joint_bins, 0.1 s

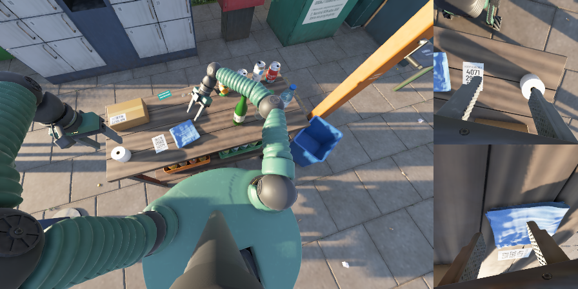R joints 28 92 86 64 -52 78 -82, 560 -12 893, -24 57 -79, -92 -38 0, 60. L joints 79 0 60 110 0 70 -19, 383 309 1112, 0 1 -100, 0 100 1, 67. Torso joints 636. Base. Camera 88 -15 1597, 35 -10 -93, -28 -96 0

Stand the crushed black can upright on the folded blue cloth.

132 125 127 135 129 125 138 137 128 128 128 128 128 128 128 156 128 128 128 128
